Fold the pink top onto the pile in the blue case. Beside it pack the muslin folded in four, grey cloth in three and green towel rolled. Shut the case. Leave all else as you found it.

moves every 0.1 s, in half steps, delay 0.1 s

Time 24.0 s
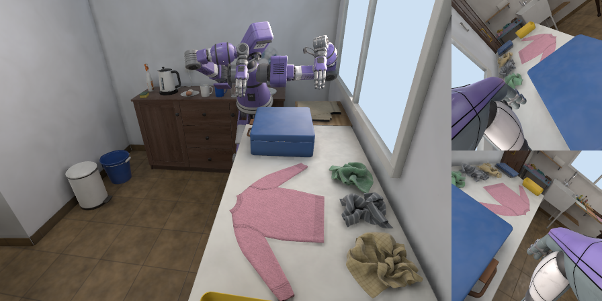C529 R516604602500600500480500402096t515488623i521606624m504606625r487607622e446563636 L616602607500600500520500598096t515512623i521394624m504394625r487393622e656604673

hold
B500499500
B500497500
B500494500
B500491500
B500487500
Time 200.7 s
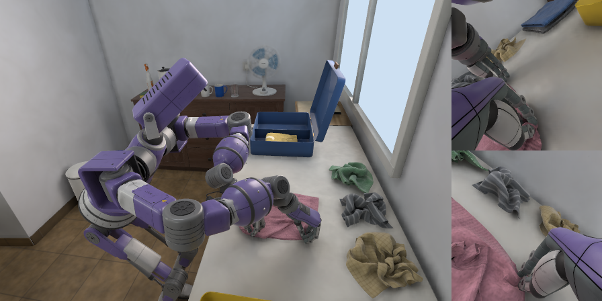C529 R552665399500600500598500482000t514541624i522553626m504543623r487547621e467607359 L508665406501600500407501538000t515456621i523444625m504444624r488449621e506605488

R505470516500500500500 L506466521502498501500m501511495
R508452528t506535481 L509448530500496500500t506473485i502522490
R507448531499500497500 L510442537500494500500
R508452536 L510444543r500501500
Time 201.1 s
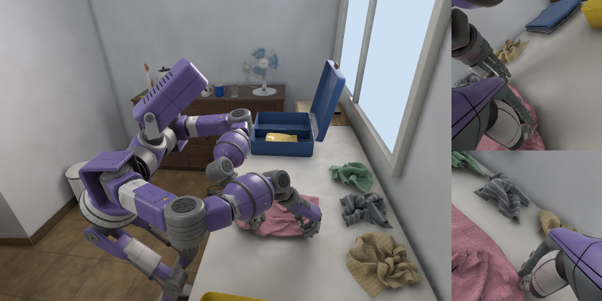C529 R553658403500600500598500482000t514541624i521553627m503543623r487547621e469604362 L510657411501600500407501536000t515456622i522444625m505444625r488449621e506600494

R509456538501500498500 L510452547500496500500m500512495e502470547
R510462541501500498500 L514460550500496500500i496520491e497470549
R511470545e518478531 L513466552t504473485
R512478550499500497500 L514472557501496503500
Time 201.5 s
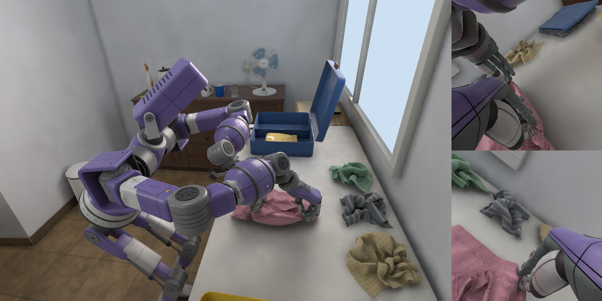C529 R555650412501600500598499482000t514541624i521553627m503543623r487547621e473600367 L512648421501600500406501533000t515456622i522444625m504444626r488450622e506594505

R512480550 L516478557t505472485i498521490r500501500
R506492533 L510490541
R505496512 L503496516500498500500
R500500500 Lm501512494
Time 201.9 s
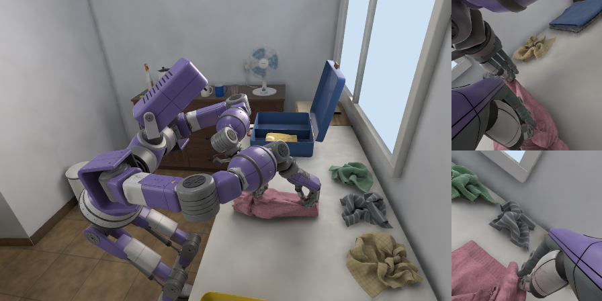C529 R557646420502600500598498482000t514541624i521553627m503543623r487547621e475598373 L514644431500600500405500532000t514456622i521444626m504444626r488450622e505593513

Li499522490
hold
hold
hold
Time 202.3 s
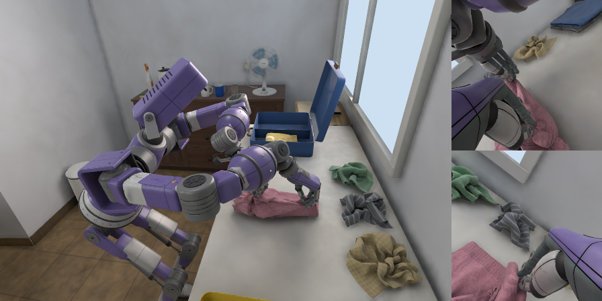C529 R557646420502600500598498482000t514541624i521553627m503543623r487547621e475598373 L514644430500600500405500531000t514456622i521444626m505444626r488450622e505593513

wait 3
R501500503 L501500504
R504498520501500498500 L505498523
R506496540499500496500 L511498545500498500500
R509502551 L516504557500496500500
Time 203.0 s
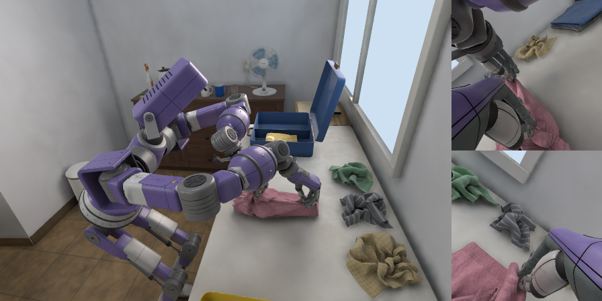C529 R557646421503600500598497481000t514541624i521553627m503543623r487547621e476598374 L515644432500600500405500531000t514456622i521444626m505444626r488450622e505594515

R510512549499500497500 L516512557500496500500
R511524545 L512524554500496500500
R510530541501500498500e515512532 L510532549
R509536538501500496500e514512529 L512538543502496501500e489518543
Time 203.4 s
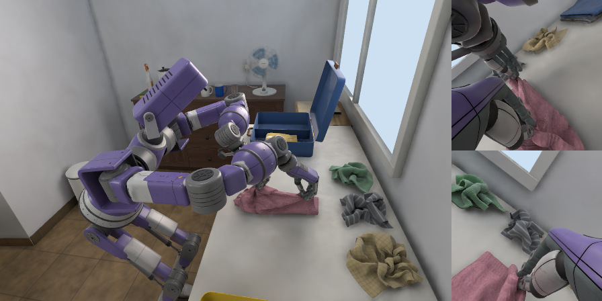C529 R559649432505600499598495482000t514541624i521553627m503543623r487547621e481600383 L518647445500600500404500528000t514456622i521444626m505444626r488450622e503598529

R508538536 L511542539e489518534
R506544529499500497500 L508546534500496500500e492526533
R505544523 L506548527500496500500e494526525
R502530513 L503534518
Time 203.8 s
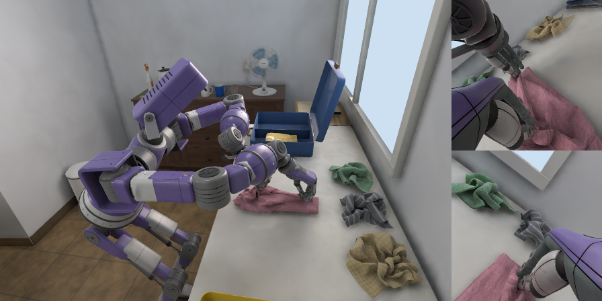C529 R561658439507600499598493482000t514541624i521553627m503543623r487547621e483604388 L520656453500600500403500526000t514456622i521444626m505444626r488450622e501603536

hold
R500502500
hold
hold
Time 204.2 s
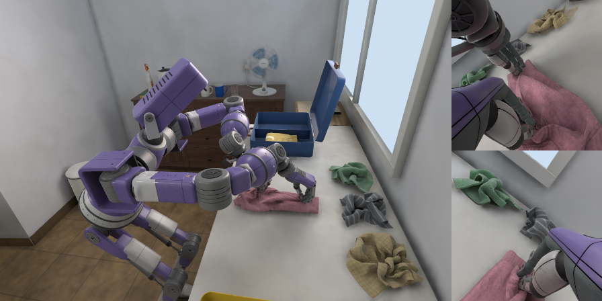C529 R561660440507600499598493482000t514541624i521553627m503543623r487547621e483605389 L520659454500600501403500525000t514456622i521444626m505444626r488450622e501603536

hold
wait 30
R499504496501500503500 L500504500
R500508492501500504500 L501510498498500499500
R500512487501500509500 L499514497
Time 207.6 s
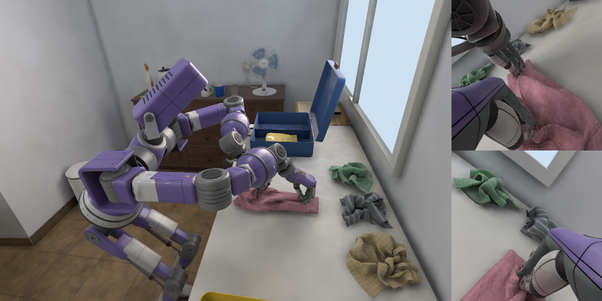C529 R561661439505600499598495482000t514541624i521553627m503543623r487547621e483605388 L520660454500600500403500525000t514456622i521444626m505444626r488450622e501604536

R500514487501498511500 L499514497499498497500
R500514487501500509500 L499514497
R499510491502500507500 L499512497
R500506494
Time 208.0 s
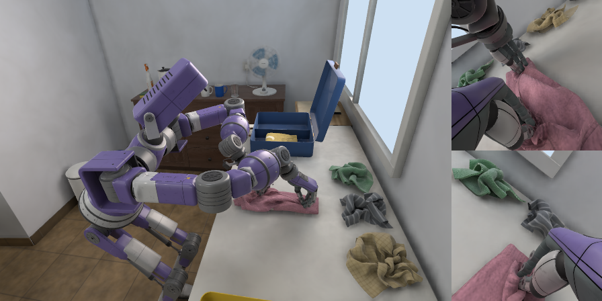C529 R561663437499600500598501482000t514541624i521553627m503543623r487547621e483607388 L520662454501600500403501525000t514456622i521444626m505444626r488450622e502606535

hold
hold
hold
hold
R500502500
L500502500
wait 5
R503502499t505531484i498478490m501497497r500502501 Lt505476488i499518492m500510495r499499500
R504502499t503512494i499497498m500510502r499512502 L496502501t503494497i500504497m499499498r499491500
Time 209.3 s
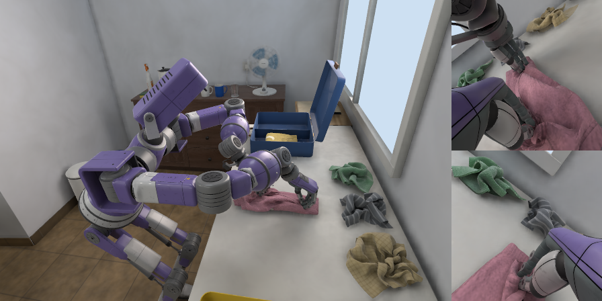C529 R561663437499600501598501482000t514541624i521553627m503543623r487547621e483607388 L520662454501600500403501525000t514456622i521444626m505444626r488450622e502606535

R507502498t501487500i500514499m500525503r499524502 L493502502t502517502i501488500m499488499r500481501
R507502498t502478501i500519500m500528502r499525501 L493502502t502525503i501483500m500488499r500479500
R509502499t502474501i500519499m501520500r501514499 L495500503t501527503i500481500m500483500r501486499
R508500500t501480500i500513499m501510500r501506498 L495500503t500513501i500491500m500487500r500492499
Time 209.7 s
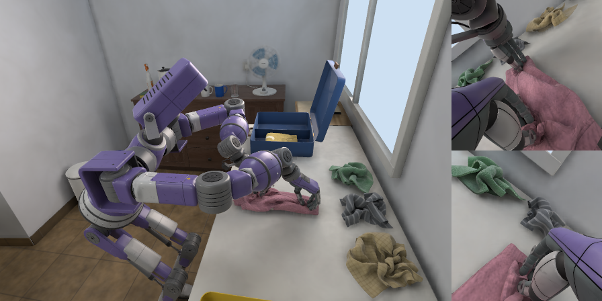C529 R562664437498600501598502482026t515527624i521568626m503569626r486572623e483607389 L518663454501600500403501525027t515474624i521431626m504432625r487430622e501606536

R506500500t500487499 L493500502t500504500m500490500
R506500500t500492499m500501500 L493500502i500501500m500494500r500498500
R507500498t500496500i500498500 L493500502
R507502498t500508500m500498499r500495500 L493502502m500499500
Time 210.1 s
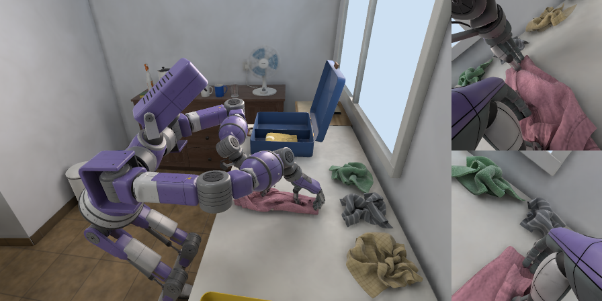C529 R564664436498600501598502482049t515512623i521577625m504574625r487575621e484608390 L517663454501600500403501525043t515481624i521425625m504421625r487425621e501606536

R506502500t501523498i500491499m500495499 L493502502t500495500i500502500r500503500
R508502500t502534493i500485497m500492498 L494502500t500489498i500505499m500502500
R509502499t502530492i499485497m500492498r500498500 L494502500t501484497i500508499m500504500
R507502498t501513496i500492498m500494499r500496500 L493502502m500505500r500502500
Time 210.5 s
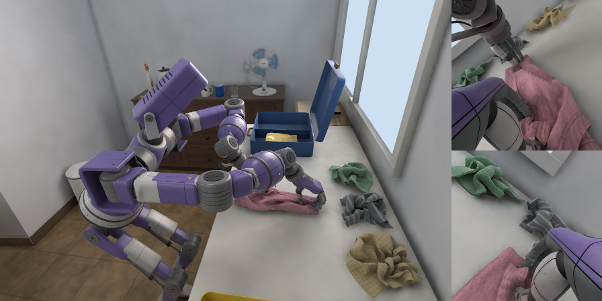C529 R565664436498600501598502482013t517538620i521564623m504567623r487570621e484608391 L516663455501600500403501525033t515473623i521429625m504421625r487427621e501606536

R505500497t499498502i500499501m500496501r500494500 L493502502t500496500r500503500
Rt499493504i500502501r500493500 Lt500502501i500501500m500503500r500504500
R502502501t499492504i500502502 Lt499504501r500504500
Rr500496500 L500502500t499504501r500503500
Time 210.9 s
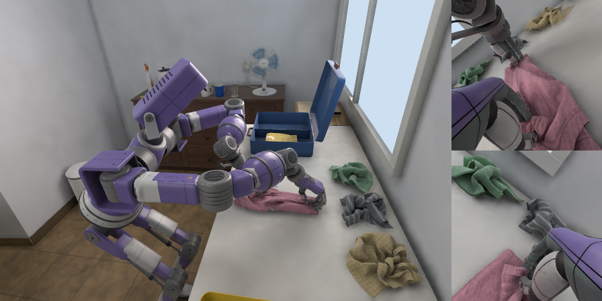C529 R566664436498600501598502482008t516539621i521562623m504562624r487563621e484608391 L515663455501600500403502525023t516467623i521433625m504426625r487431621e501606536

Rt499495502i500501501m500499501r500497500
Rr500497500 Lt500503501i500499501
Rt499497501
Rr500498500 Lr500501500
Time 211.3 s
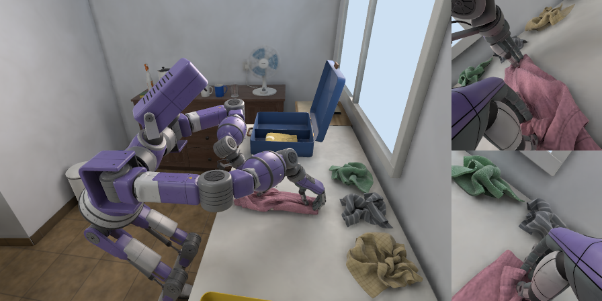C529 R566664436499600501598502482013t516535623i521563625m504561625r487559621e484608391 L515663455501600500403501525026t515471624i521432625m504426625r487433621e501607536

Rt500497501
hold
Lr500501500
hold
R501500503i500501501
R505500512 L500500500500502500500
R507498523 L500498500
R511498533m500499500r500499500 Lt500502501
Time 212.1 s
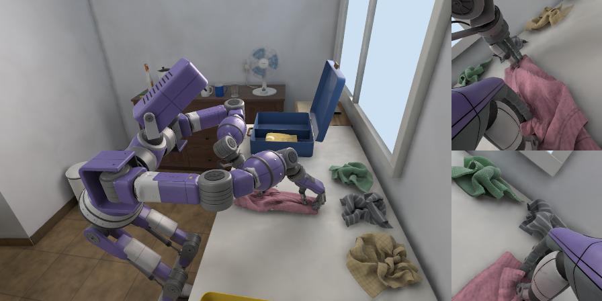C529 R566664438498600501598502482015t515533624i521564626m504561625r487558621e485609394 L515663455501600500403501525027t515471624i521432625m504426625r487434622e501606536

R513496538 Lm500500501
R513496540 L499496504t500501500
R511490539i500499499 L500486508i500501500m500501501r500501500
R508476534e506502540 L500470515t500499500m500501500
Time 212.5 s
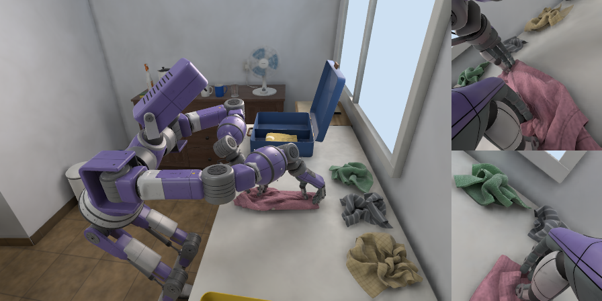C529 R569663445498600501598502482015t515532624i521564626m504560625r487557621e486609403 L515662455501600500403501526028t515473624i521432626m504426625r487434622e501606537

R507458525 L500452521
R500442506t500494500i500505500m500508500r500512500 L499438525
R495432496t500488500i500510500m500514500r501512500 L499434523t500508500i500494500m500499500r500491500
R496454492i500510500r500515500 L498458512t500509500i500493500m500498500r500490500
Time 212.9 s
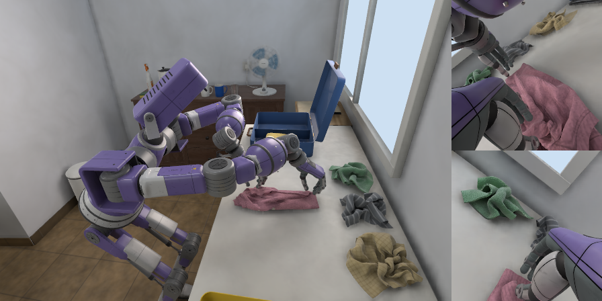C529 R570655449498600501598502482018t515530624i521564625m504562625r487560622e487607406 L515653459501600499403502525027t515472625i521433625m504427625r487435622e498602541

Rt500493500r500509500 L501486504500500500500
hold
hold
R487486488499496502500 L498490508500506500500
